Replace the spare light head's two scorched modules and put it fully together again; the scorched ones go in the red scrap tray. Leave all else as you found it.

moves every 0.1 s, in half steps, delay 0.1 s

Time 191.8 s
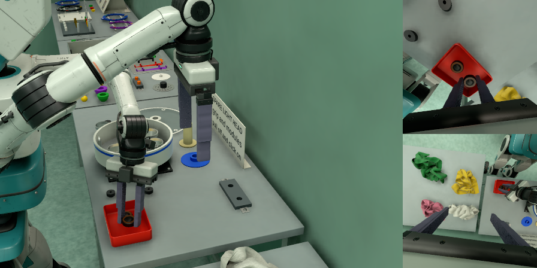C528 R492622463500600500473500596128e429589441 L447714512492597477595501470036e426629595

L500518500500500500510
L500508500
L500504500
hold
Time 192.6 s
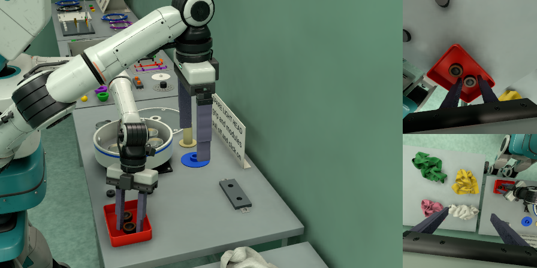C528 R492622463500600500473500596128e429589441 L447718512492597477595501470046e426630595

L502458504
L502444510500498500504
L506436533500490500500
L510436557500482500500
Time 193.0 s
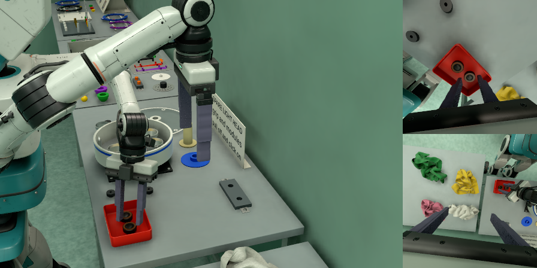C528 R492622463500600500473500596128e429589441 L448707514493597476596500471046e425623600

L514444575500474500500
L516454582499470502500
L518464586500466503500
L519470590502464501500
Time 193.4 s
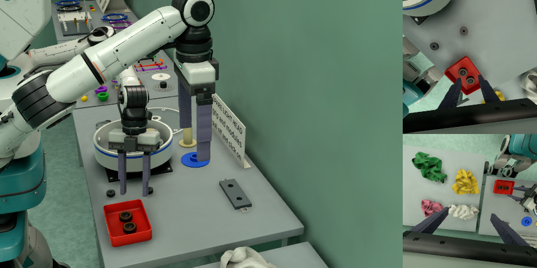C528 R492622463500600500473500596128e429589441 L451696531498597475600500492050e420615617

L521474592502466501500
L523476593502466501500
L523480593502464501500
L524482594502466501500
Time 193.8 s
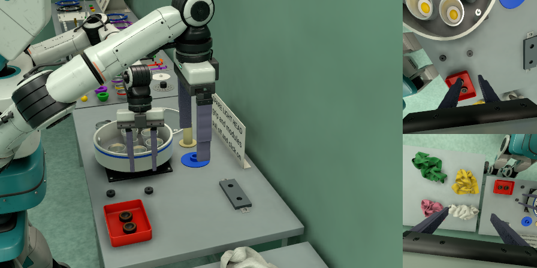C528 R492622463500600500473500596128e429589441 L456690551504597476598500519050e412611632

L527484594502466501500
L527486594500464500500
L528488592501464498500
L527490594503466500500
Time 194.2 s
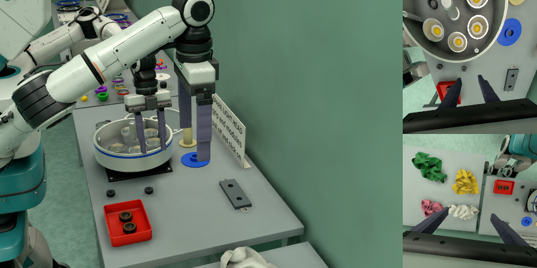C528 R492622463500600500473500596128e429589441 L462686572511597477589501545050e403609644

L530490594502466501500
L531492595502466501500
L531496595502464501500
L533498593500464500500e476486514
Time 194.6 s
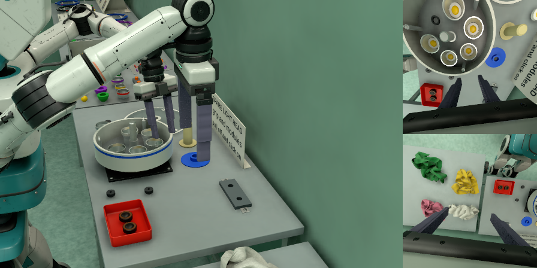C528 R492622463500600500473500596128e429589441 L468684593516597482574501567050e397610650

L534500592501466498500e480470502
L537498591501466498500e488470496
L535502593502464501500e496478492
L535506593502464501500e502484488
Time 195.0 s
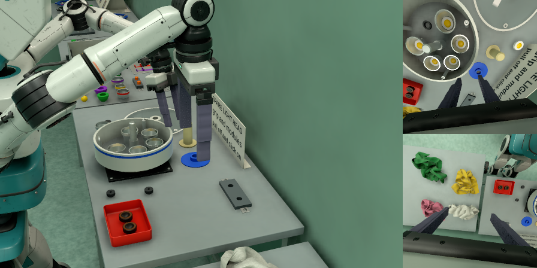C528 R492622463500600500473500596128e429589441 L476684614520597486553501584050e394604650

L537508591501466498500e507490488
L538510590501466498500e513498487
L538516590501464498500e524504483
L539522588502464501500e531516481
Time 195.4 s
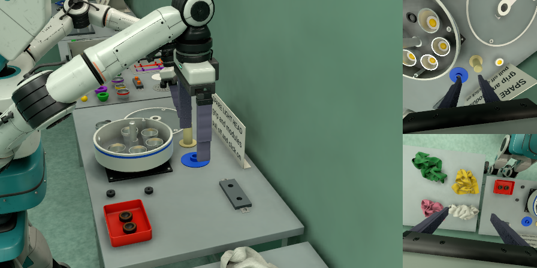C528 R492622463500600500473500596128e429589441 L484686634523597492529501596050e397604647

L540528587502464501500e535528479
L537534584501466498500e541538482
L535546577501470498500e539558487
L533556568501476498500e538578492
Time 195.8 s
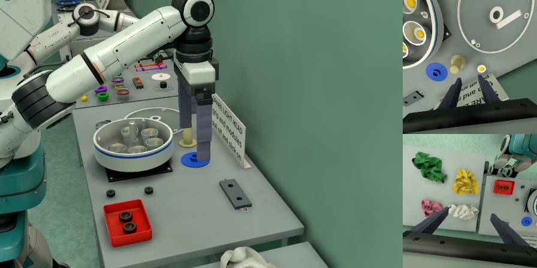C528 R492622463500600500473500596128e429589441 L493693653523597498503501600050e406614643

L522566546501484498500e528572494
L510564523e517556498
L505546509501498498500e510538500
L503528503e503522503
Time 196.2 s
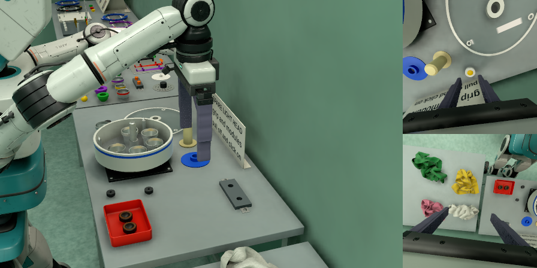C528 R492622463500600500473500596128e429589441 L497707661523597501493501600050e410627642

L500514500e502508504
Le499504504
hold
hold
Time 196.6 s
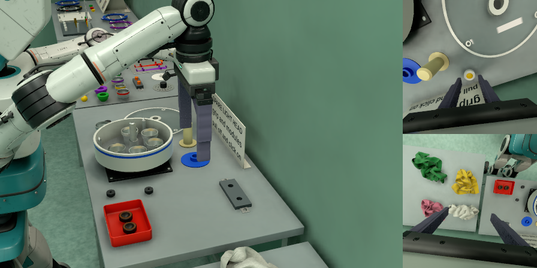C528 R492622463500600500473500596128e429589441 L497709662524597501493501600050e410628643

hold
hold
L503508500502500501500
L503516500
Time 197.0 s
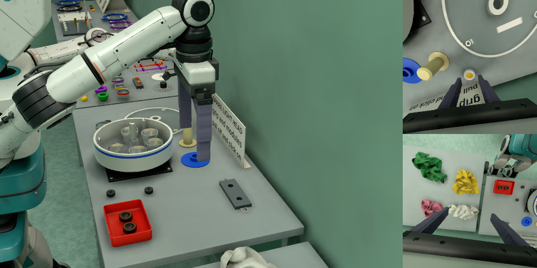C528 R492622463500600500473500596128e429589441 L497710662523597501493500600050e410629642

L504524498
L503528500
L501530498
L500528500
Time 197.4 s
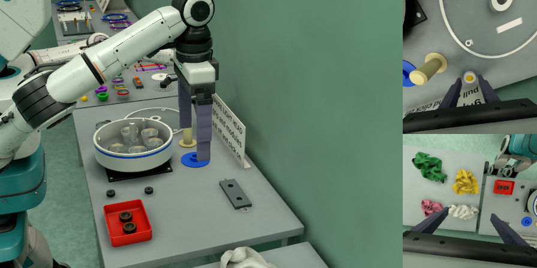C528 R492622463500600500473500596128e429589441 L498716661523597502493500600050e411633641

L500520500
L500512500
hold
hold
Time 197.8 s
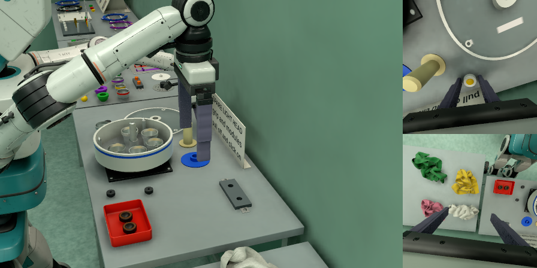C528 R492622463500600500473500596128e429589441 L498719661523597502493500600050e412635640

L502500501
L502500501500500500476
hold
hold
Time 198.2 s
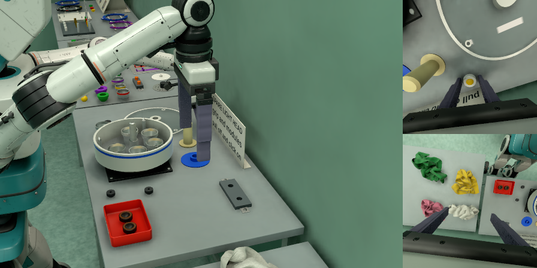C528 R492622463500600500473500596128e429589441 L498719661523597502493500600050e412635640

hold
hold
hold
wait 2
L500490500
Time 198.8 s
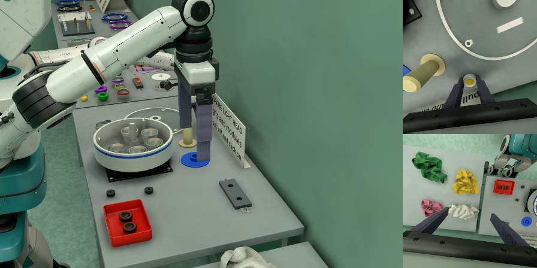C528 R492622463500600500473500596128e429589441 L498719661523597502493500600036e412635640

L500476500
L500454500
L496434499
L482422493500508500500
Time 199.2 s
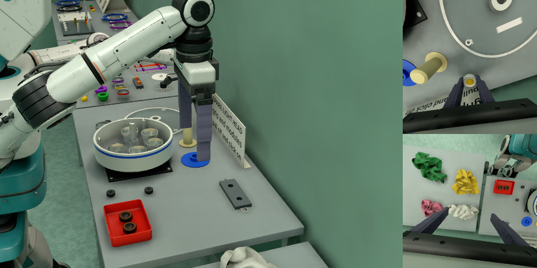C528 R492622463500600500473500596128e429589441 L498709661523597502493500600036e410629642

L463424485500518500500
L439434476499534502500
L421444467499548502500
L412456457499558502500
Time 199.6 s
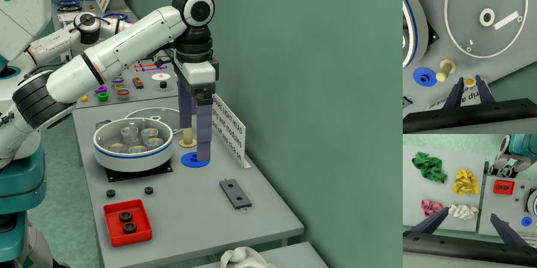C528 R492622463500600500473500596128e429589441 L485694656524597497517499599036e396614653

L407466453499564502500
L407474450499568502500
L408480446499568502500e429508540
L409484441500566503500e438520535
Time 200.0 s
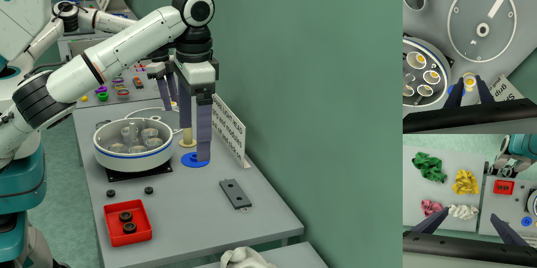C528 R492622463500600500473500596128e429589441 L465688645519597486562499579036e378611663

L408488439500566503500
L410492437499568502500
L412494434499568502500
L415498431500566503500
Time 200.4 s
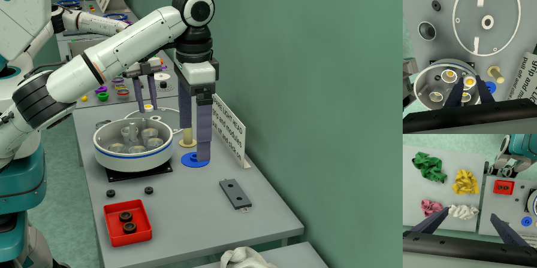C528 R492622463500600500473500596128e429589441 L445686632510597479592498539036e367614668

L417504428500566503500
L421508429499564502500e490500502
L427514431497558503500
L441520439499544502500
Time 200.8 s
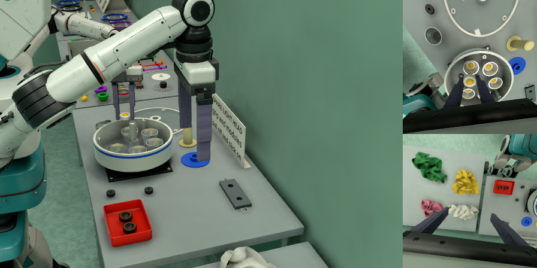C528 R492622463500600500473500596128e429589441 L428687616499597478600499492036e364615669

L457530455499528502500
L479540475499514502500
L493548492
L500538500
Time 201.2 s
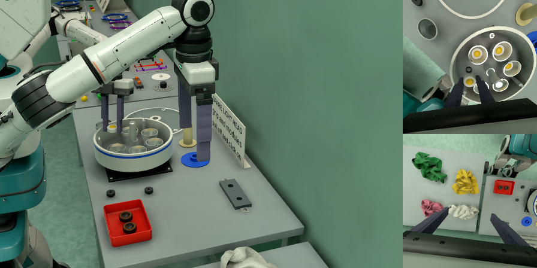C528 R492622463500600500473500596128e429589440 L422696610495597478598500479036e366617669

L500524500
L500512500
L500506500
hold
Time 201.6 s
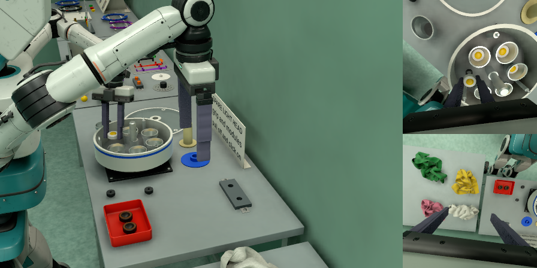C528 R492622463500600500473500596128e429589440 L422699610495597478598500479036e366618669

hold
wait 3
L502508501
L499516502
L499524502
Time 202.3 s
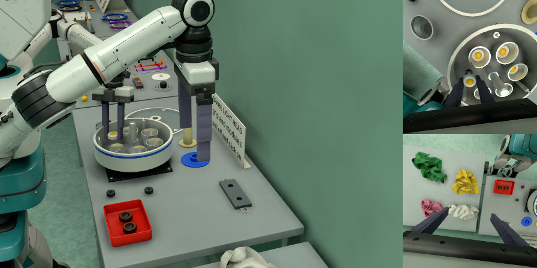C528 R492622463500600500473500596128e429589440 L422701610495597478598500479036e367619669

L500526500
L500524500
L500520500
L500518500e504498498
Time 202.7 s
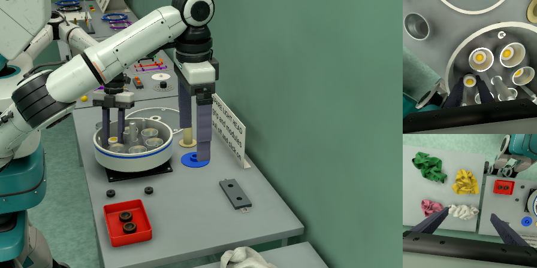C528 R492622463500600500473500596128e429589440 L422706610495597478598500479036e368621669

L500516500
L502518504
L502524504e503514503
L502530504e506522502
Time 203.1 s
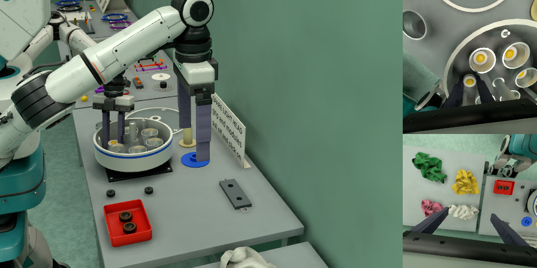C528 R492622463500600500473500596128e429589441 L422708610495597477598500479036e368621669

L502536504e506522502
L502530504e504516501
hold
L502518504
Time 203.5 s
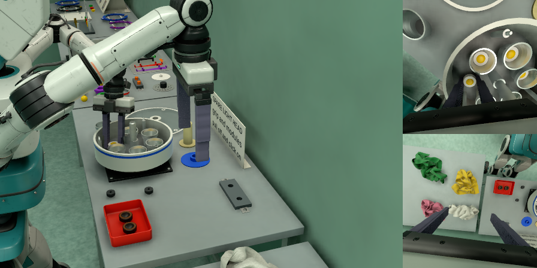C528 R491622463500600500473500596128e429589441 L422709610495597477598500479036e368623670

L502508504
L502500504
L503494503
hold
